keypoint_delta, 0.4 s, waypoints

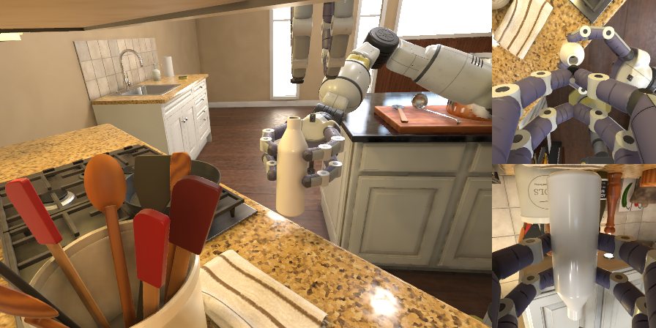R 83 250 525, -45 0 -89, 89 0 -45, 50, tips 30 -37 233, 29 39 233, -29 38 233, -29 -36 233. L 123 58 532, 0 100 0, 12 0 99, 1, tips 30 11 234, 29 -15 234, -29 -11 233, -29 9 233. Camera 427, -2 42 91, 100 4 0

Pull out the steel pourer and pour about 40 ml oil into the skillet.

R452456504495507511463504515t500538485i500446475m500446476r500552476 L500500500500500495501500504t500486494i501527487m500524488r500476488
